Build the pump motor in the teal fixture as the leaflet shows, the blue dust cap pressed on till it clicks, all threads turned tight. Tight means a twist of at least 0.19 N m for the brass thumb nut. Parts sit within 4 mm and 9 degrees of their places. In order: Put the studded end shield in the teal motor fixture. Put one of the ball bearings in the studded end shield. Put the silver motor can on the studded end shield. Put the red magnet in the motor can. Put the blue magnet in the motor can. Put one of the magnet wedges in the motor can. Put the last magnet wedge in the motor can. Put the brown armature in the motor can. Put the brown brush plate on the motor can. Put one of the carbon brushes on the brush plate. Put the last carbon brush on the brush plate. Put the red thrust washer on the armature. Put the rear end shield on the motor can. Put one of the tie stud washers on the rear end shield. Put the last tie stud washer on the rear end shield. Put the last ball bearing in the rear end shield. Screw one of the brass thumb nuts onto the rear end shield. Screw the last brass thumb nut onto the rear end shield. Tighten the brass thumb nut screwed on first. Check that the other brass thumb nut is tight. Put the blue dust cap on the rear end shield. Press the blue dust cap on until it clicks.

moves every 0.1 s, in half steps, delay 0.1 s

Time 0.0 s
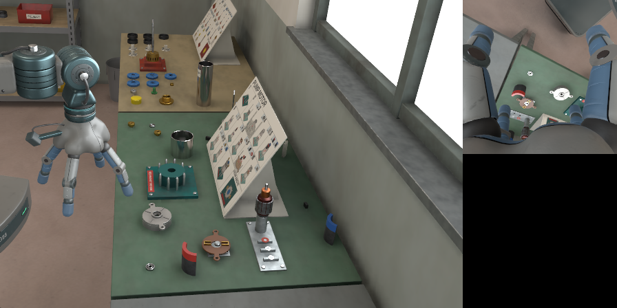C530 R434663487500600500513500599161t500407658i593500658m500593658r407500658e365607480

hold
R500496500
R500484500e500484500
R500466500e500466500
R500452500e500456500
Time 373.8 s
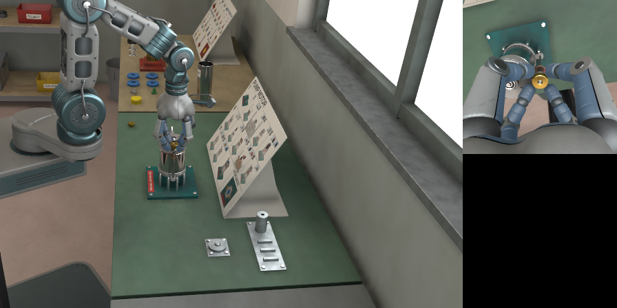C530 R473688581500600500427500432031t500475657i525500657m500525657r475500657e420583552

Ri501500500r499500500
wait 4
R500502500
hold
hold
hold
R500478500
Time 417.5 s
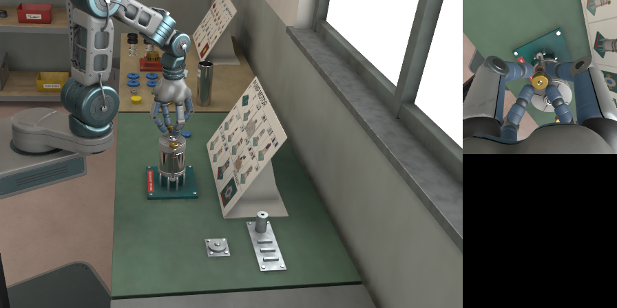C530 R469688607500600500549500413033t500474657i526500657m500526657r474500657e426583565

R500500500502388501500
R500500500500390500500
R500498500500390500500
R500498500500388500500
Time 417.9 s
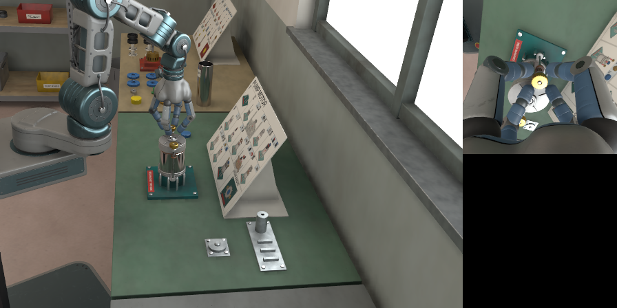C530 R469688607500600500599500487033t500474657i526500657m500526657r474500657e426584564

R500500500500388500500
R500500500500388500500
R500500500500388500500
R500500500498388499500
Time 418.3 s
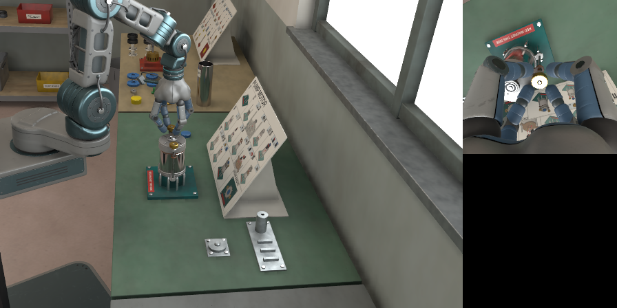C530 R469688607500600500577500564033t500474657i526500657m500526657r474500657e426584564

R500500500498388499500
R500500500500390500500
R500500500500390500500
R500500500500388500500
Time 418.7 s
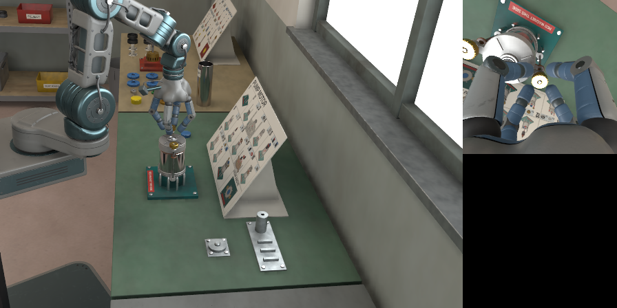C530 R469688607500600500505500600033t500474657i526500657m500526657r474500657e426584563

R500500500500388500500
R500500500500396500500
R500500500500434500500
hold
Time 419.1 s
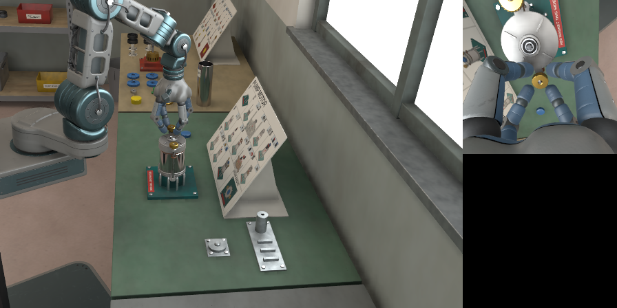C530 R469688607500600500432500573033t500474657i526500657m500526657r474500657e427584563

R500498500500496500500
hold
R500500500
Rt500503500i495500500m500496500r505500500
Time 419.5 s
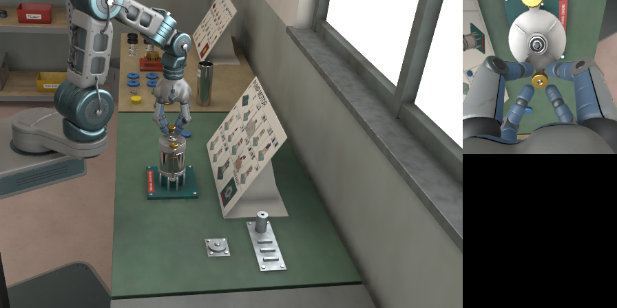C530 R469688607500600500424500565033t500474657i526500657m500526657r474500657e427584563

R500500500500502500500
Rt500503501i495500500m500496500r505500500
R500500500500504500500t500504501i495500500m500496500r505500500
R500500500500512500500t500504500i495500500m500496500r505500500
R500500500500548500500t500505500i499500500m500496500r505500500e501504496
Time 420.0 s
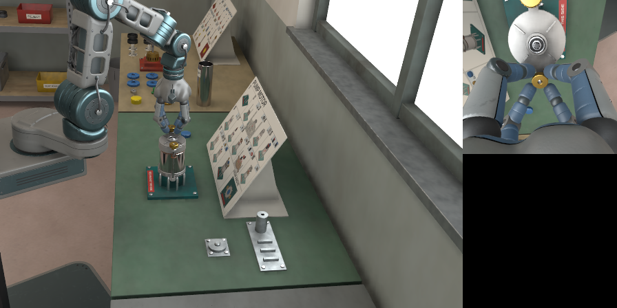C530 R469688607500600500425500566025t500478658i521500658m500522657r479500657e427584563

R500500500500586500500t500501500i498500499m500499500r501500499
R500500500500606500500t500508497i486500494m500489495r512500494
R499500502500610500500t500514492i476500487m500478488r523500487
R500500500500610500500t500519488i470500481m500472482r530500481
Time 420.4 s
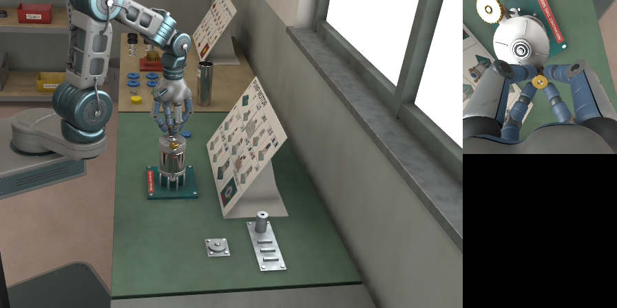C530 R469688607500600500459500591022t500480658i520500658m500521658r480500658e427585563

R500500500500610500500t500518489i471500482m500473483r529500482
R500498500500610500500t500517490
R500498500500610500500t500517491
R500498500500610500500
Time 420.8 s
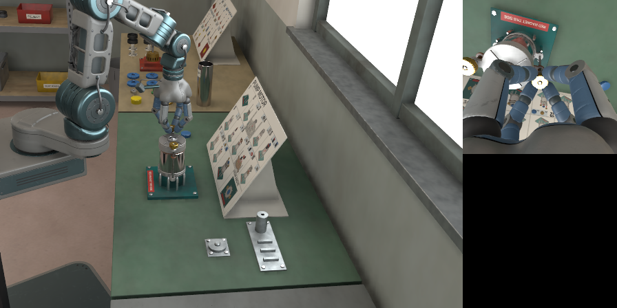C530 R469688607500600500547500588017t500482656i518500657m500518656r482500657e426584563

R500498500500610500500e504502498
R500498500500610500500
R500498500500610500500
R500498500500610500500
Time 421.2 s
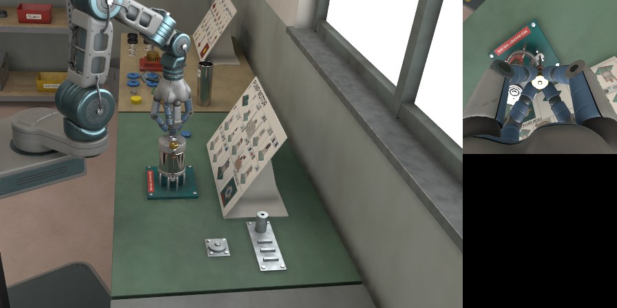C530 R469688607500600500596500527017t500482656i518500657m500518656r482500657e426584563

R500498500500612500500
R500498500500612500500
R500498500500612500500
R500498500500612500500
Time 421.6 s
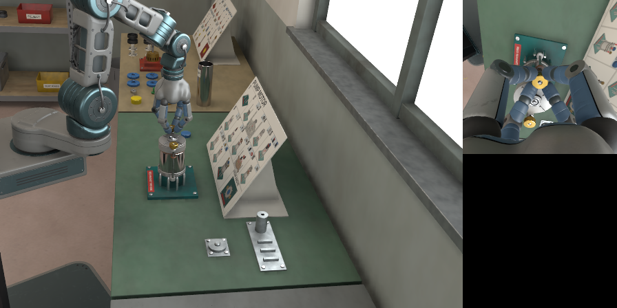C530 R469688607500600500586500449017t500482656i518500657m500518656r482500657e426584564

R500498500500612500500
R500498500500612500500
R500498500500606500500e498500499
R500500497500568500500
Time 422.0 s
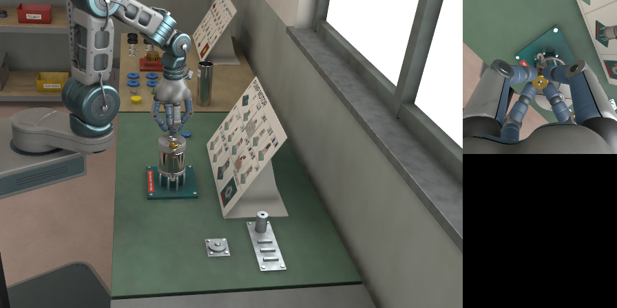C530 R469688607500600500524500403018t500483656i518500657m500520657r481500657e425583565

R500498497500526500500t500515492m500471482r529500481
hold
hold
hold
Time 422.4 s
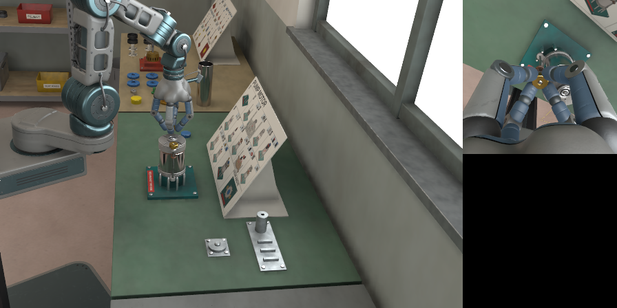C530 R469688607500600500494500400017t500483656i518500657m500519657r482500657e425583565

R500500500
R500500500500514500500
R500500500500538500500
R500500500500556500500
R500500500500560500500
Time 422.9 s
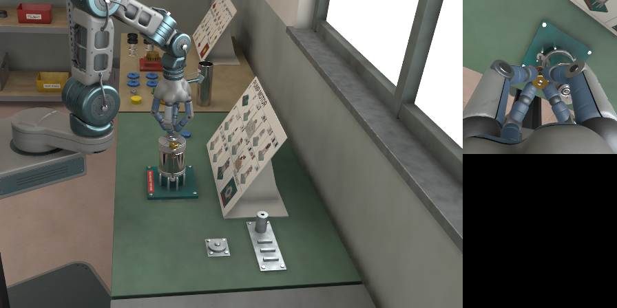C530 R469688607500600500483500401017t500483656i518500657m500519657r482500657e425583565

R500500500500548500500
R500500500500528500500
R498500499
Rt500515492i472501482m500471482r530501481
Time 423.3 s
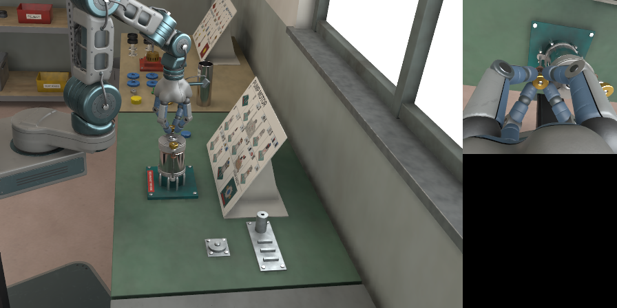C530 R469688607500600500453500412019t500483656i518500657m500520657r481500657e425583566

Ri472501482r530501481
Rt500507496i485501492m500484492r516501491
Rt500499500i501500500m500499500r499500500
Rt500497500i503500500m500502500r498500500
Rt500496500i505500500m500504500r497500500
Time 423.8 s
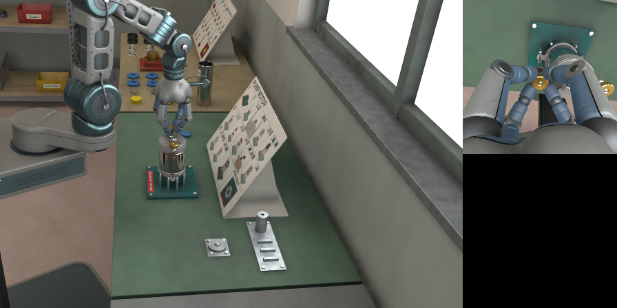C530 R469688607500600500452500412021t500482656i519500657m500522658r479500658e425583566

Rt500496500i504500500m500504500r496500500
Rm500502500
Ri503500500r497500500
Rt500498501
Rt500498501i502500500
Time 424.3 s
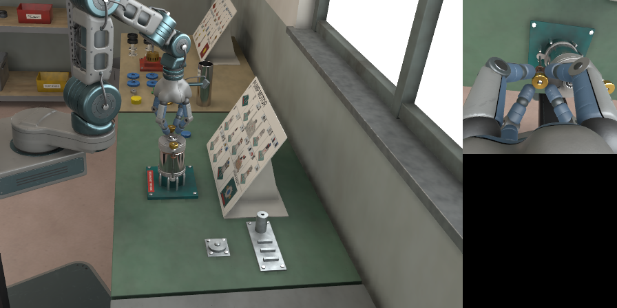C530 R469688607500600500452500412029t500477656i524500657m500525658r475500658e425583566

Rt500498501m500501500
hold
Rt500499500
Rt500499500
R500486500500496500500
R500462497500490500500
R501456493500470500500
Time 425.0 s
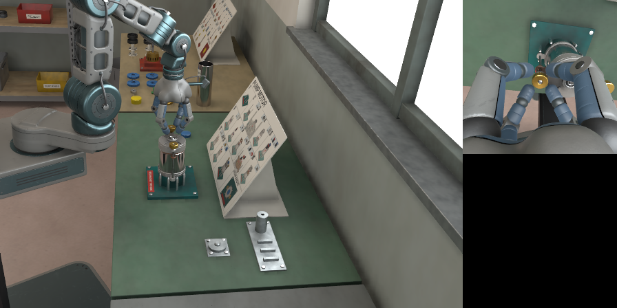C530 R469688607500600500452500412033t500475657i526500657m500526658r474500658e424583565

R502472488500442500500
R503490487500422500500
R503498484500414500500
R503500484500414500500
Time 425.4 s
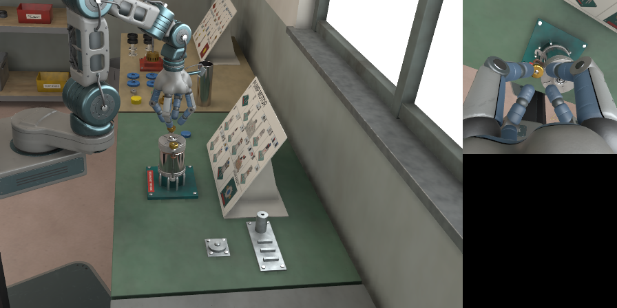C530 R469681605500600501489501401033t500474657i526500657m500526658r474500658e421583561

R503500484500414500500
R503500484500414500500
R503500484500414500500
R503500484500414500500
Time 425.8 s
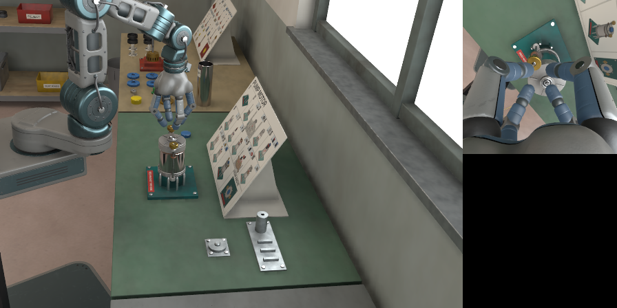C530 R470681601500600501550501413033t500474657i526500657m500526658r474500658e421583559

R503500484500414500500
R503500484500414500500
R501500486498414499500
R501500486498414499500
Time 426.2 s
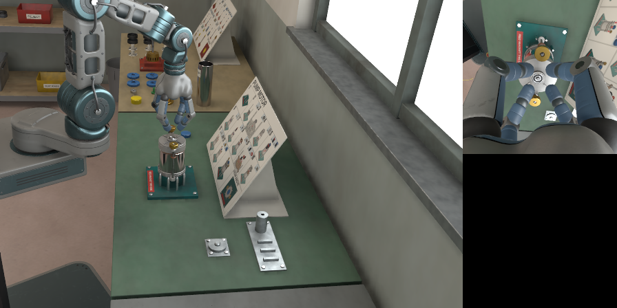C530 R470681598500600501592500460033t500474657i526500657m500526658r474500658e421583557

R503500484500414500500
R503500484499414502500
R504500485500414500500
R504500485500414500500
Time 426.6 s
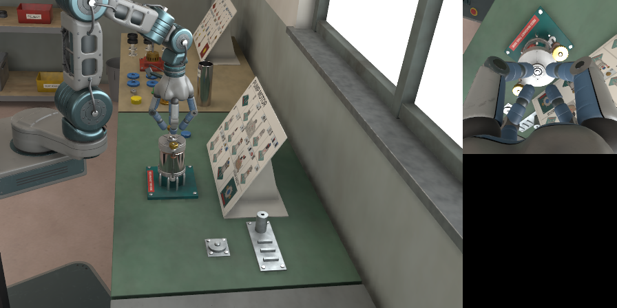C530 R471681595500600500597500523033t500474657i526500657m500526658r474500658e420583555

R503500484500414500500
R503500484500414500500
R503500484500414500500
R503500484500414500500
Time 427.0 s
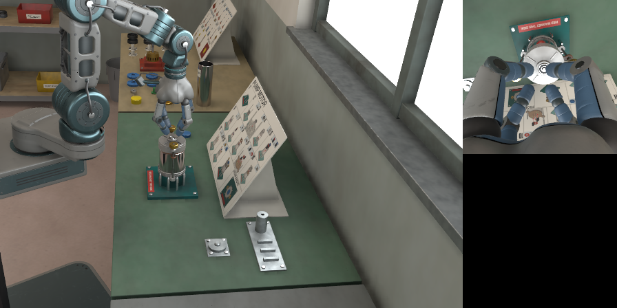C530 R471681591500600500565500576033t500474657i526500657m500526658r474500658e419583553

R503500484500414500500
R503500484500414500500
R501500486498414499500
R501500486498414499500
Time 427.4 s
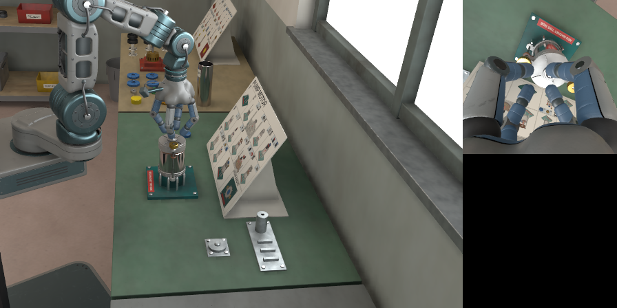C530 R472681588500600500507500600033t500474657i526500657m500526658r474500658e419583552

R503498484500414500500
R504498483500416500500
R503500484500416500500
R503502487500414500500
